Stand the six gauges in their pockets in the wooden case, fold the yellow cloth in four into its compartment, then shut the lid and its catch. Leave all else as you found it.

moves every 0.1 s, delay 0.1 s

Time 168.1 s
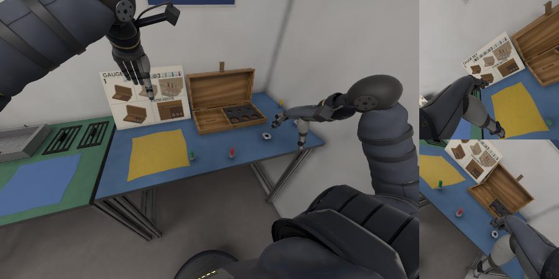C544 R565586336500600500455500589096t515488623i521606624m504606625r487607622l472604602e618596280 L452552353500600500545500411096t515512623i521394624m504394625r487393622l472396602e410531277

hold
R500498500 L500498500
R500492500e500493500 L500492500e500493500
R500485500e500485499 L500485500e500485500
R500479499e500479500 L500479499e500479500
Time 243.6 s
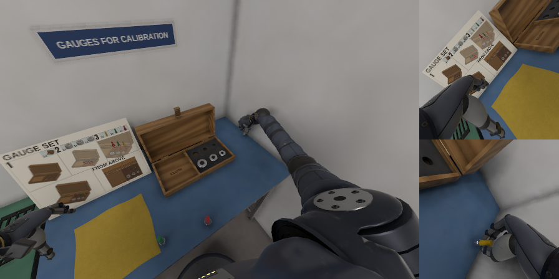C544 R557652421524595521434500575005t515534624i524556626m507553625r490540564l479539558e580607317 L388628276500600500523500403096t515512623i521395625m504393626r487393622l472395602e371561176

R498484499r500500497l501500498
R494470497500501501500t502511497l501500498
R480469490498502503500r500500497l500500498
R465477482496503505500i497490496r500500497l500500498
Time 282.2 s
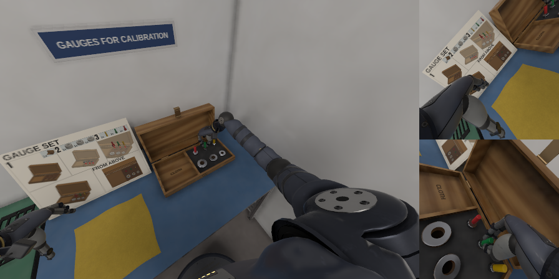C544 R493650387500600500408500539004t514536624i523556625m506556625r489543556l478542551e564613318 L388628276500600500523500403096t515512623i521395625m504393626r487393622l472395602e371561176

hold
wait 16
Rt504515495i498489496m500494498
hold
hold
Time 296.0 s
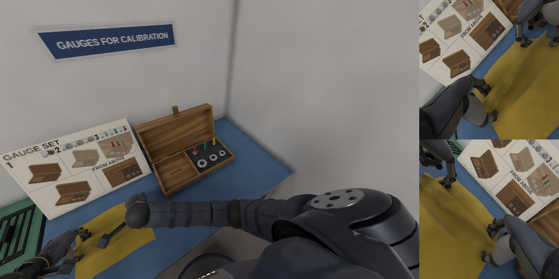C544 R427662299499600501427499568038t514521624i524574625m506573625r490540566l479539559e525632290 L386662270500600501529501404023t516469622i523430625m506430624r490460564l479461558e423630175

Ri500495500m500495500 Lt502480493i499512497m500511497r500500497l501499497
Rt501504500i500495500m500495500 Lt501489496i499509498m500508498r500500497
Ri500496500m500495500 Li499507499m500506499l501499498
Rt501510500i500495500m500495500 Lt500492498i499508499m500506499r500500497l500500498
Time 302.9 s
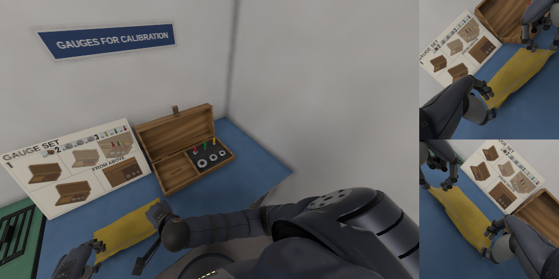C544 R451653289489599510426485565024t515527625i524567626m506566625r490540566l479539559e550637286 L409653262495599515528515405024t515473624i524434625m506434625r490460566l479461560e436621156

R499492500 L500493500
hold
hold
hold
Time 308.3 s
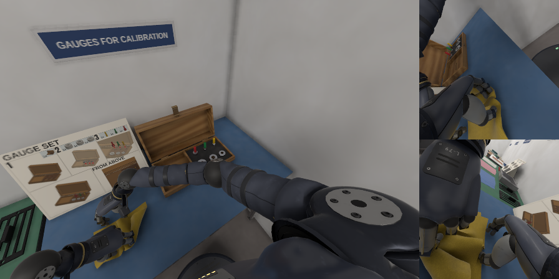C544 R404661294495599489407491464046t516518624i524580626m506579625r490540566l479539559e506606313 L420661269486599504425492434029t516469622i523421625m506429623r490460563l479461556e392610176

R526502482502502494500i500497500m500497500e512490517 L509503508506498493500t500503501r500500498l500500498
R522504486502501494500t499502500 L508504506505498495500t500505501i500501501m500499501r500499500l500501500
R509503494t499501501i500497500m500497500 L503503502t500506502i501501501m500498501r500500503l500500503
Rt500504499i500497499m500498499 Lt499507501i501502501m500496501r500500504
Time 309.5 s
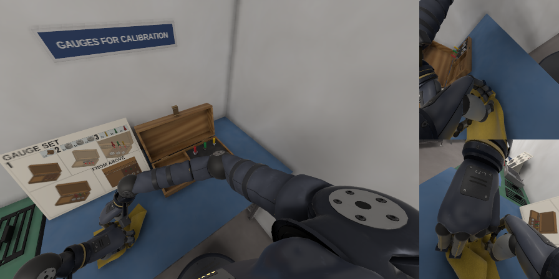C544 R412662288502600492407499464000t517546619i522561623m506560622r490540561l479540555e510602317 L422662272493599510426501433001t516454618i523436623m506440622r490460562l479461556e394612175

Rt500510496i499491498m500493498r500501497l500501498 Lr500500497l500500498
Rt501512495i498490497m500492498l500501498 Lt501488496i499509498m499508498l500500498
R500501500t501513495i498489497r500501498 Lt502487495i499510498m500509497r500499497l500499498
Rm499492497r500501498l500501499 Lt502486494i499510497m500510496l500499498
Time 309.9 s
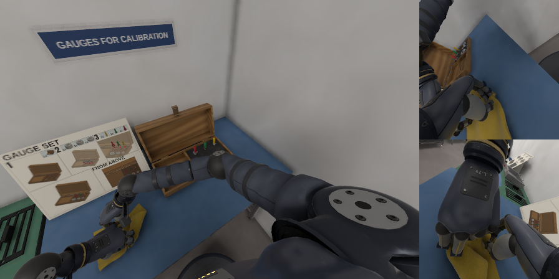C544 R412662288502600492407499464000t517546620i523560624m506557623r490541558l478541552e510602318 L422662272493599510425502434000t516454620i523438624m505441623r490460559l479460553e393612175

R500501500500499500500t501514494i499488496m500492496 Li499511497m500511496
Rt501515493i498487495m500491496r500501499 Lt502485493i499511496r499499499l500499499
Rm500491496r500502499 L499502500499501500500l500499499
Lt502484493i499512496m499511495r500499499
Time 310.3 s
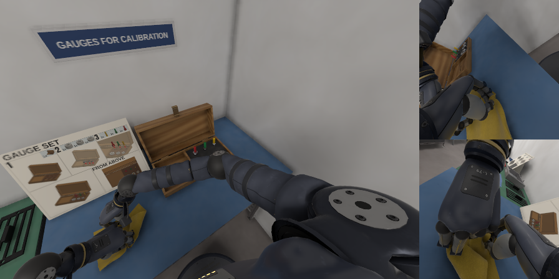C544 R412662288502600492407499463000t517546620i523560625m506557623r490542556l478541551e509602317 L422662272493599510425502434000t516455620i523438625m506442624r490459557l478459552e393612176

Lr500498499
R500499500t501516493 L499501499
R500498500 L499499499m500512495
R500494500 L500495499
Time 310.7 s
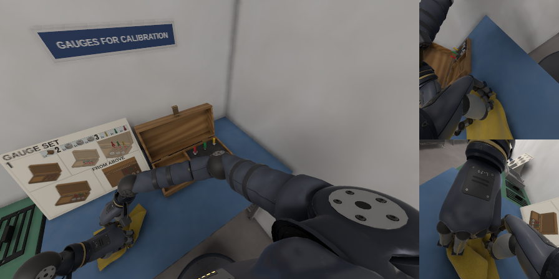C544 R412661288502600492407499463000t517546620i523560625m506557623r490543556l478542551e510602318 L422662272493599510425501434000t516454621i523438625m505441624r490457556l478458551e393611176

R500489500m500490496 L500489500
R500485500i498486495 L500485500t502483492i498512496
R500485500 L500485501m500512494
R500489500t501516492m499490495 L500489501
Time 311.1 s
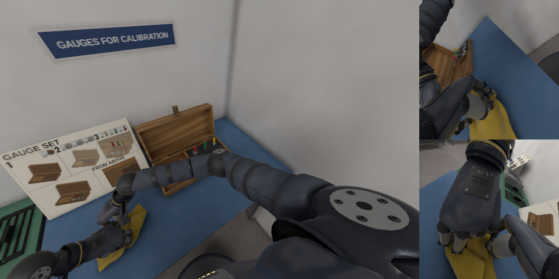C544 R412657288502600492407499463000t517546621i523560625m507556624r490543556l478542551e510600319 L422657272493599510425501434000t516455621i523439625m505442625r490457556l478458551e391610176

R500494500t501517492i498485495 L500494500
hold
hold
Rm499490495
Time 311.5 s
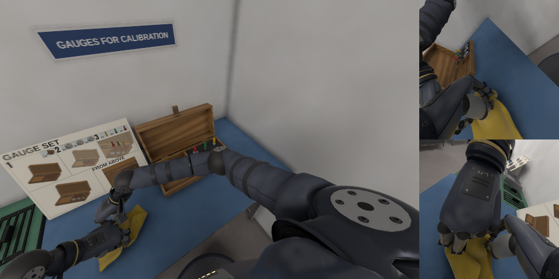C544 R412654288502600492407499463000t517546621i523559626m506556624r490543556l478542551e510599320 L422655272493599509425501434000t516455621i523439625m506442625r490457556l478458551e391609176

Li498513496
Ri498485494
Rm499490495
Rt501518491 Lt502482491m499513494
hold
Lm500513494
Li499513495
hold
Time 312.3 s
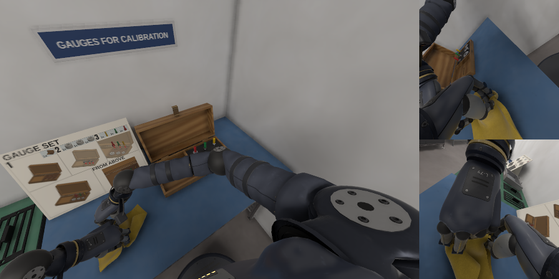C544 R412655288502600492407499463000t517546621i525559625m505555624r490543556l478542551e510599320 L422655272493599509425501434000t517455621i523439625m506443625r490457556l478458551e391609176

Lt502481491
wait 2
R500485503499501502500 L500485503501498499500
R501470506498501503500 L500470506503497498500
R501461508498501504500 L500461507503497497500
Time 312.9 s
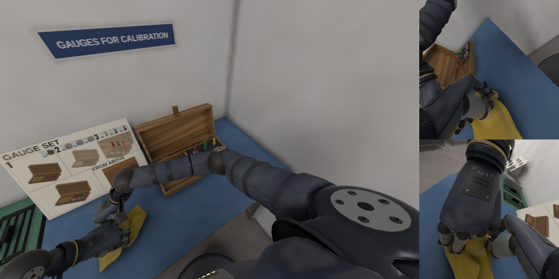C544 R412652288501600492407498463000t517546621i525559625m505555624r490543556l478542551e511599320 L422653272494599510425502433000t517455621i524440625m507442625r490457556l478458551e390609176

R501460508498501504500e507484513 L501460507503497497500e493496506
R501463508499501504500 L501462507503497497500
R500470506499501503500 L500469506502497497500
R500482503 L500482504
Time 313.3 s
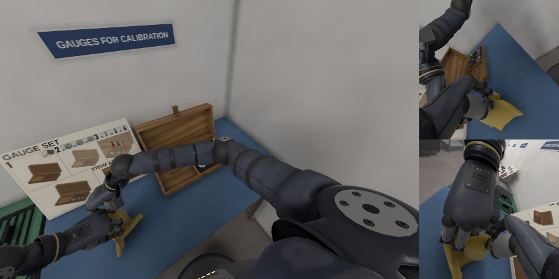C544 R412634292494599490407491465000t517546621i525559625m505555624r490543556l478542551e514591326 L422634276498599515429509430000t517455621i524440625m507442625r490457556l478458551e386605179

hold
L500500500
hold
hold
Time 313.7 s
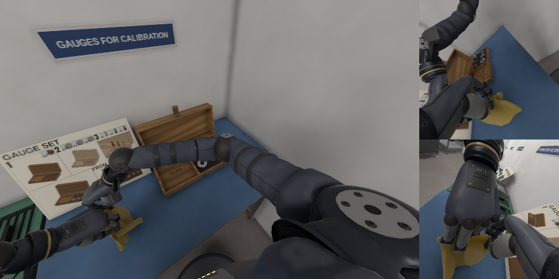C544 R412631293494599489407490466000t517546621i525559625m505555624r490543556l478542551e514591327 L422631276498599515430510429000t517455621i524440625m507442625r490457556l478458551e386605180

hold
hold
hold
hold
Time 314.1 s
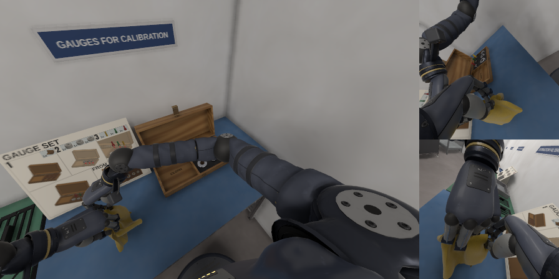C544 R412631293494599489407490466000t517546621i525559625m505555624r490543556l478542551e514591327 L422631276498599515430510429000t517455621i524440625m507442625r490457556l478458551e386605180

hold
hold
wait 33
R500501501 L500501501
R498506503 L499511503
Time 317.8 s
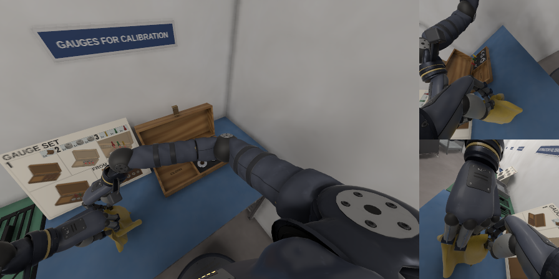C544 R412631293494599489407490466000t517546621i525559625m505555624r490543556l478542551e514591327 L422632276498599515430510429000t517455621i524440625m507442625r490457556l478458551e386605180

R496512507 L497521507
R494513513500501500500 L494523513500499500500
R493511519 L493518519
R493507524500501500500 L492510524501499500500
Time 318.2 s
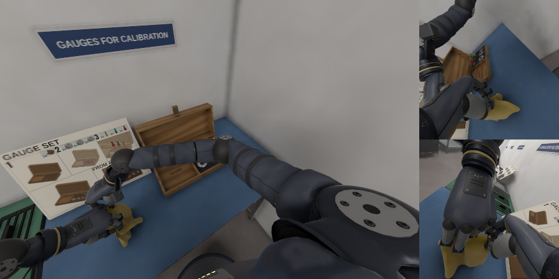C544 R410636297494599489406490466000t517546621i525559625m505555624r490543556l478542551e513593325 L421639281498599515430510429000t517455621i524440625m507442625r490457556l478458551e388610183

R493503527500502501500 L492504527501498500500
R493501528500502501500 L492501528500498500500
R492501527500502500500 L493500527500498500500
R492500526500502500500 L493500526500498500500
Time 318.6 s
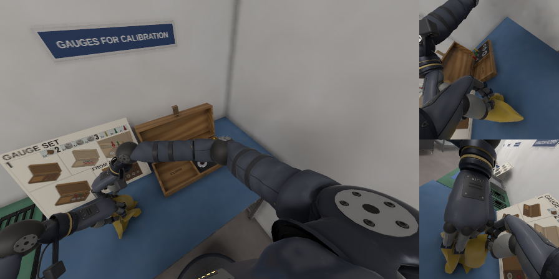C544 R407637308493599489406490468000t517546621i525559625m505555624r490543556l478542551e511592324 L417641292498599515432510427000t517455621i524440625m507442625r490457556l478458551e388614194

R493500523501502500500 L493501523500498500500
R496500514 L496500514
R499500505 L499499505
hold
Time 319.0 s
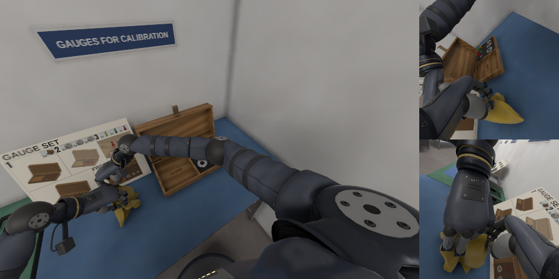C544 R404638316493599489405490470000t517546621i525559625m505555624r490543556l478542551e509591323 L415641300498599515433510426000t517455621i524440625m507442625r490457556l478458551e389616201

hold
hold
hold
L499500500
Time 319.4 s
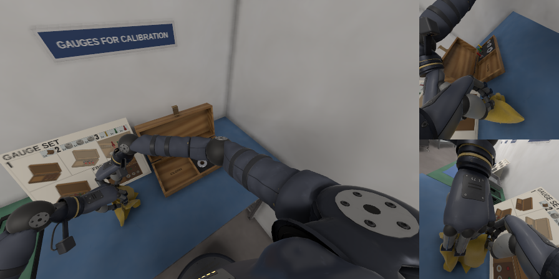C544 R404638316493599490405490470000t517546621i525559625m505555624r490543556l478542551e509591324 L415641300498599515433510426000t517455621i524440625m507442625r490457556l478458551e389616201

hold
hold
hold
R509506506499499500500e507501503 L509504505500501500500
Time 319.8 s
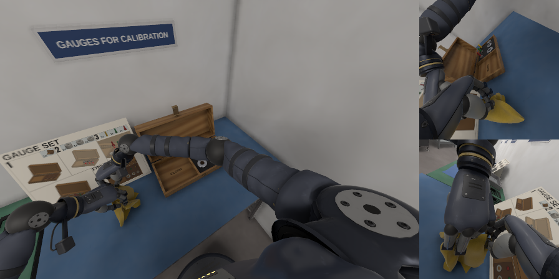C544 R404638316493599490405490470000t517546621i525559625m505555624r490543556l478542551e509591324 L415641300498599515433510426000t517455621i524440625m507442625r490457556l478458551e389616201

R518512512499497500500e514504506 L518508511500503500500e510511514
R522515515500497500500 L523509515500503500500
R523515516500497500500 L524508515500502501500
R522512515 L522507514
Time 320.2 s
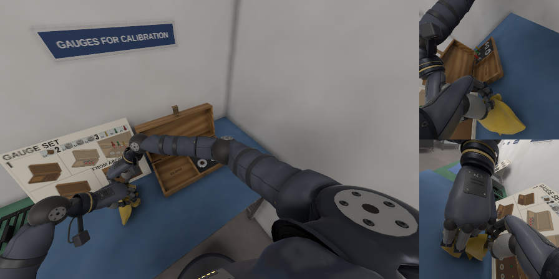C544 R412643321493599489406490467000t517546621i525559625m505555624r490543556l478542551e515594326 L423645305498599515431510428000t517455621i524440625m507442625r490457556l478458551e393620207

R521510514 L521507514
R520509514500501500500 L521506514
R520509515 L521506514
R520508515 L520506514501499500500
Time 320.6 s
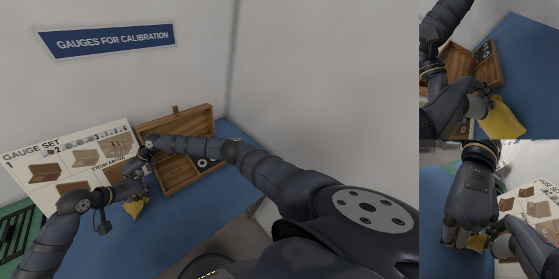C544 R421647328493599489406490467000t517546621i525559625m505555624r490543556l478542551e523597328 L432648311498599515431509428000t517455621i524440625m507442625r490457556l478458551e398624215

R518508513 L519506513
R511505508 L512503507
hold
hold
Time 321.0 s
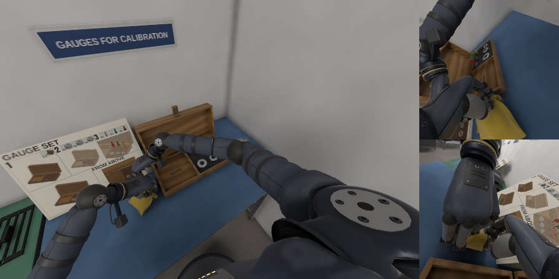C544 R426650332493599489406490467000t517546621i525559625m505555624r490543556l478542551e527598328 L437650315498599516431510428000t517455621i524440625m507442625r490457556l478458551e401626218

hold
R500500500500501500500 L500500500
hold
hold
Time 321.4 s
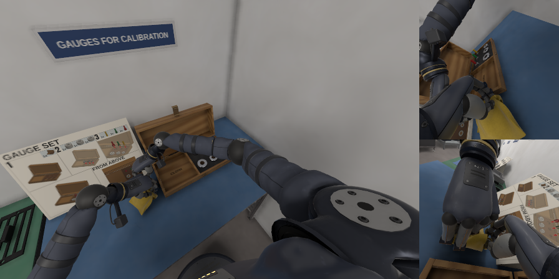C544 R426650332493599489406490468000t517546621i525559625m505555624r490543556l478542551e528598328 L437650315498599516431510428000t517455621i524440625m507442625r490457556l478458551e401626218

L501500500
hold
hold
R500499500
hold
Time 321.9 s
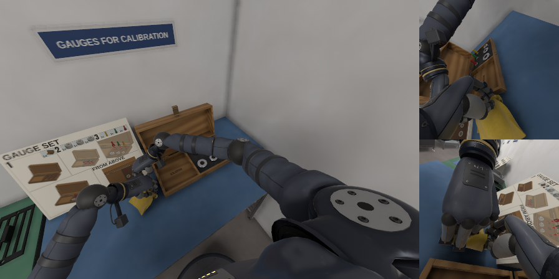C544 R426650332493599489406490468000t517546621i525559625m505555624r490543556l478542551e528598328 L437650315498599516431510428000t517455621i524440625m507442625r490457556l478458551e401626218

R501496506500502500500 L501496507500498500500
R503490517500506500500 L502490519500494499500
R507489526500508500500 L507489527500492500500
R514493528500507500500e512492507 L514493528500493500500
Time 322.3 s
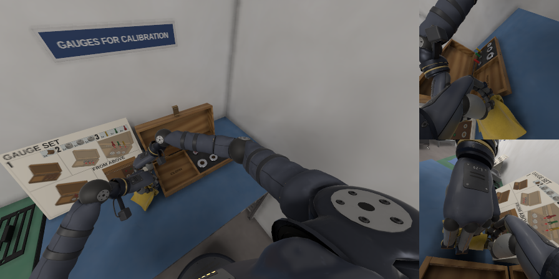C544 R427647336492599489404490473000t517546621i525559625m505555624r490543556l478542551e529597330 L438647320498599516436511424000t517455621i524440625m507442625r490457556l478458551e402626222

R520499525500505500500e516495506 L519498525500495500500
R523502521e518499504 L522501521500497500500
R524506518500501500500e518502502 L524505518
R524508517500501499500 L524507517500499501500
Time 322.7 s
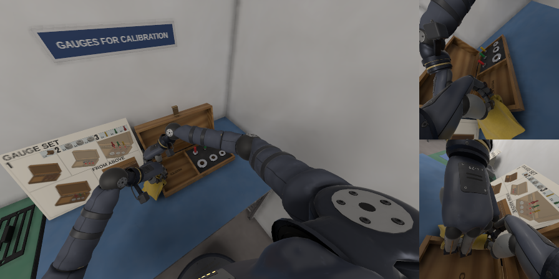C544 R435647347492599490403490479000t517547621i525558625m505555624r490543556l478542551e535595332 L446647330497599515441510420000t517455621i524440625m507442625r490457556l478458551e409627232

R524509517 L524509516
R523509516 L524509515e512499516
R523511515500500499500 L524510514500499500500e502493517
R522512514 L523511514499499500500e499490519
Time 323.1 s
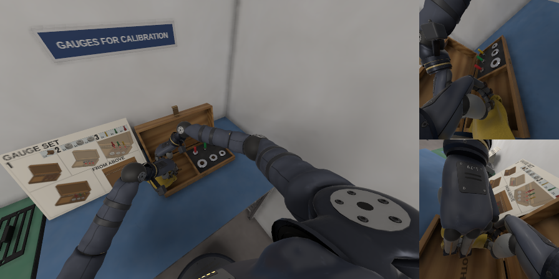C544 R445651354492599490403490480000t517547621i525558625m505555624r490543556l478542551e541596332 L456651337495599514441509420000t517455621i524440625m507442625r490457556l478458551e415628240

R521511514500500498500 L520511513499500501500e505494517
R518510513 L519511512
R517510512501500498500 L519510511
R517510511 L518510510499500501500
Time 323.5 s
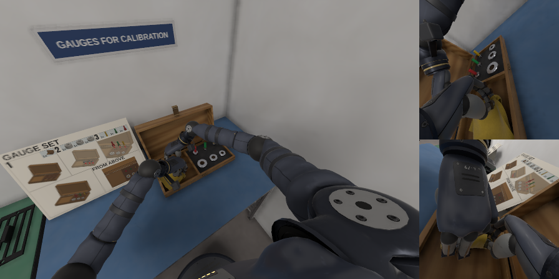C544 R455656360495599490402493480000t517547621i525558625m505555624r490543556l478542551e546597331 L466656343494599513441507419000t517455621i524440625m507442625r490457556l478458551e419625248

R514508509t501514493i497488495m500492496r500499501 L514507508t501484493i498511496m498512495r500500501
R508504505t500502499i498495498m501500499r500498504l501499503 L508504505t499496498i499505498m499504497r500501502l501502502
R504501503t499487503i499504500m501508501r500498507l501498507 L505501502t498511502i499498499m500495499r500501505l500501504
R503500502t498482503i499507500m501510501r500498508l500499505 L503500501t498516503i500495500m501492500r500502505l500502505
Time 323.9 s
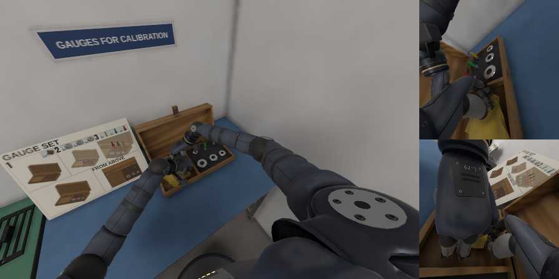C544 R459658363495599491402494480000t517545621i524559625m506557624r490541559l479540554e548598331 L470658345494599512441506419001t516457622i524440625m506442624r490458558l478460553e423624251

R503500502t498481503i500507500m501510501l500499503 L503500502t499517503i500494501m500491501r500501504l500501504
R504500502t499490501m500505501r500499503l500500502 L504500503t500510502m500495501l500500502
R505500503t500497501i500501500r500500502 L505500503t500503500i500499500m500499500r500500502l501500502
R505500503l500500502 L505500502r500500502
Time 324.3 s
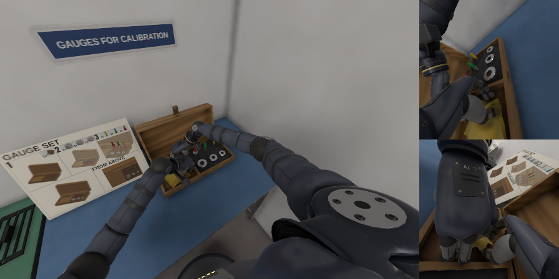C544 R461658364495599491402494480023t515527624i524566625m506566625r490540565l478540558e549598331 L472658347494599512441506419023t515472625i524434626m506434625r490459562l478460557e425624252

R503495502m500499500 L503495502m500501500r500500502
R501487501 L501487501r500500502l500500502
R500476500 L500476500
R500468500e508484508 L500468500
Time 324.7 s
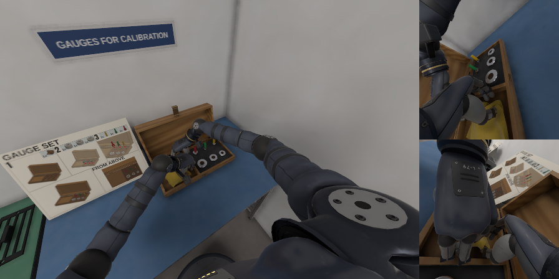C544 R461653364495599491402494480022t515528625i524565625m506565625r490540566l478539559e551596332 L473653347494599512441506419022t515472624i524435625m506435625r490459565l478461559e425623254

R500469500 L500469500r500501501
R500478500 L501478500
R500489499 L500489500
L500496500
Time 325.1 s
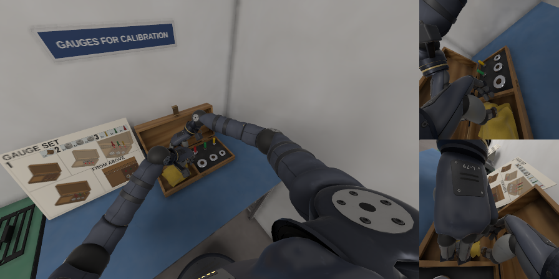C544 R461643364496599491402494480022t515528625i524565625m506565625r490540566l478539559e553591335 L473643347494599512441506419022t515472624i524435625m506435625r490460566l478461559e424621257

hold
hold
R512489496 L490498490500497499500t500509500i500491500m500491500
R524478493t500496500i500504500m500504500 L480496480500494498500t500514500i500486500m500486500
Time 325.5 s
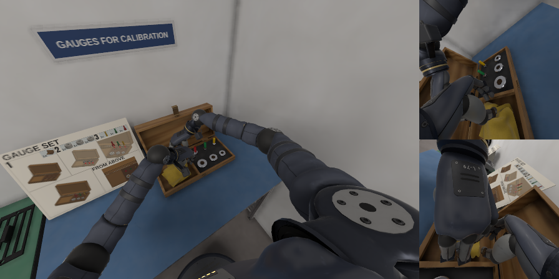C544 R462643364496599491402494480022t515528625i524565625m506565625r490540566l478539559e553591334 L473643347494599512441506419022t515472624i524435625m506435625r490460566l478461559e424620257

R533467493t500488500i500513500m500513500 L472495472500492498500e472505474
R535462495t500480500i500520500m500521500 L469494468500492498500e465500472
R534457503t500475500i500525500m500525500 L467495466499491497500e468501468
R531456509t500476500i500526500m500526500 L466495466499491497500
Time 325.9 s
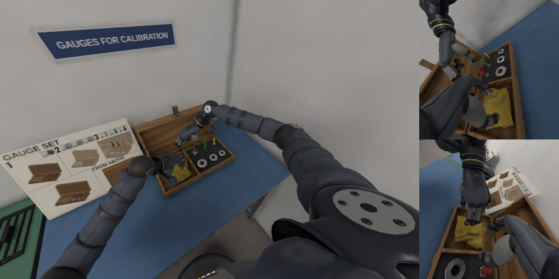C544 R476629362495600491402494480052t515514625i524581625m506581625r490540566l478539559e567586334 L460641335496599512452508413049t515485624i524421625m506421625r490460566l478461560e413623247

R530455511t500478498m500521500 L466494466499490497500
R530455512 L466494466499490497500
R530454513500501499500i500504499 L466494466499491498500
R527456514500503499500 L466494466499491498500
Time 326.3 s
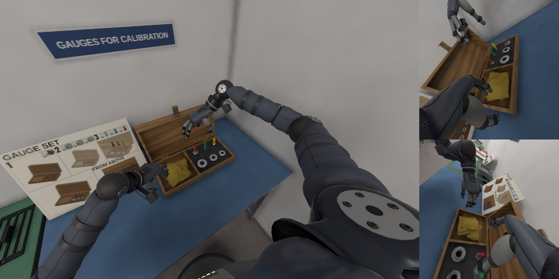C544 R490607368496600491402494480096t515488623i524603625m506606626r490540566l478539559e577576334 L444638318499599511467509406050t515486624i524421625m506421625r490460566l478461560e400624227

R517464518500509500500e508480501 L467495467499491497500
R506474523501515501500 L468495469500491497500
R496485524502518501500 L472495473500492498500
R490493522502519501500 L479496479499494499500
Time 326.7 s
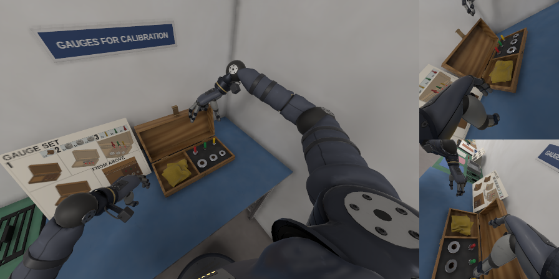C544 R495595376493600493400493496096t515488623i524605625m506606625r490540566l478539559e580570334 L432636306501599511478511403050t515486624i524421625m506421625r490460566l478461559e395622213

R487496521502519501500 L489498489499497499500
R487498521503519501500 L496500497
R487498521503519502500
R487498520503519502500
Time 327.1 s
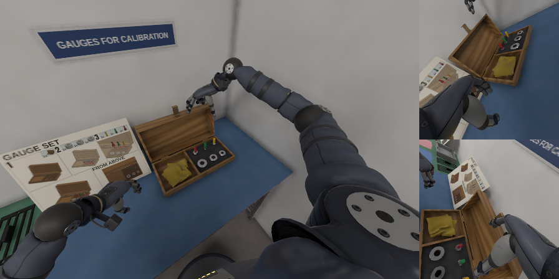C544 R489594386490600499404491527096t515488623i524605625m506606625r490540566l478539559e577569335 L428635302502599510482510402050t515486624i524421625m506421625r490460566l478461560e392619206

R487498520503519501500
R486497519502519501500
R486497520502519501500
R487498520503519501500
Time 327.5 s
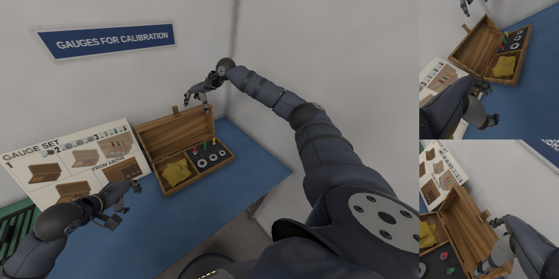C544 R483593395489599504416488552096t515488623i524605625m506606625r490540566l478539559e572568337 L428635302502599510482510402050t515486624i524421625m506421625r490460566l478461560e392619206

R487498520503519501500
R487498520503519501500
R486498520503518501500e481494505
R487498519503517501500e480493505
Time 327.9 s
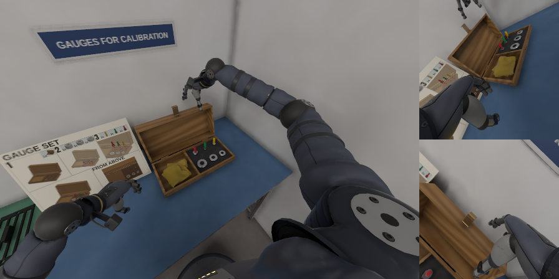C544 R478592403490599510431485571096t515488623i524605625m506606625r490540566l478539559e567567339 L428635302502599510482510402050t515486624i524421625m506421625r490460566l478461559e392619206

R489498515502515501500
R492498511501511501500
R496500506501506501500
hold
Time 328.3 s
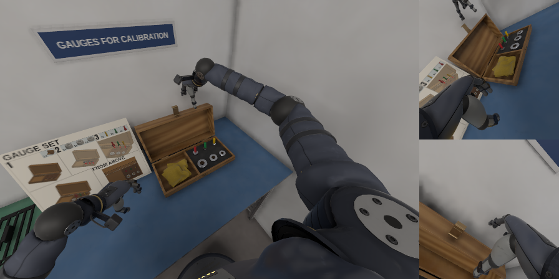C544 R474591409490598514446483583096t515488623i524605625m506606625r490540566l478539559e559565340 L428635302502599510482510402050t515486624i524421625m506421625r490460566l478461560e392619206

hold
hold
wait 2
L499500499
hold
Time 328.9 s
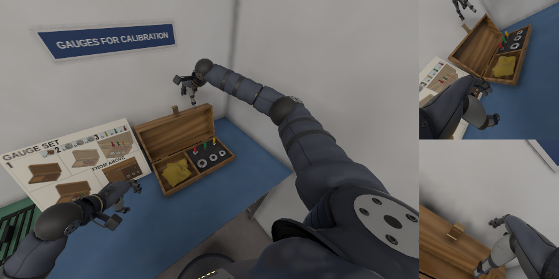C544 R473591409490598515447482583096t515488623i524605625m506606625r490540566l478539559e559565340 L428635302502599510482510402050t515486624i524421625m506421625r490460566l478461560e392619206

hold
hold
L503503511499495500500t500491500i500508500m500508500
L507507522498489500500t500487500i500512500m500512500
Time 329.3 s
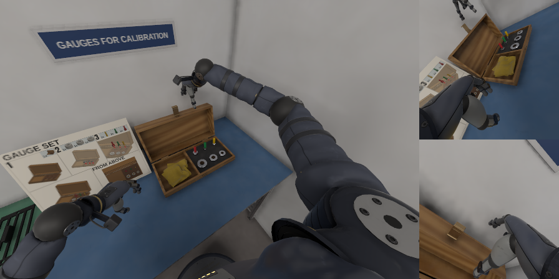C544 R473591409490598515447482583096t515488623i524605625m506606625r490540566l478539559e559565341 L428635302502600510483510402049t515486624i524421625m506421625r490460566l478461559e392619206

L511509532498485500500i500512500m500512500
R501500501 L513510537498483500500t500490500i500511500m500511500
L514510539498482500500t500495500i500505500m500505500
L514511539498482500500t500498500i500505500m500505500
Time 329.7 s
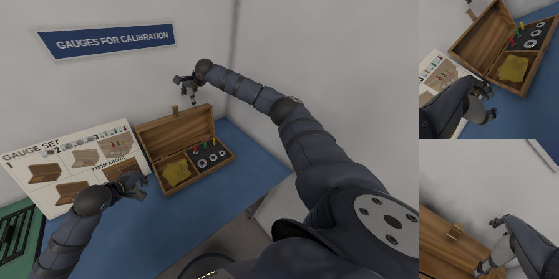C544 R474591409490598515447482583096t515488623i524605625m506606625r490540566l478539559e559565340 L433640318500600506509506401019t515471624i524437625m506436625r490460566l478461560e404627224

L514512540498482501500t500497500i500502500m500502500
L514514541498482501500t501495499i499503499m500504499e528499542
L515518542498482500500t500498500i500501500m500501500e523493542
L514521542498482499500t500495499i500503500m500503499e526492539
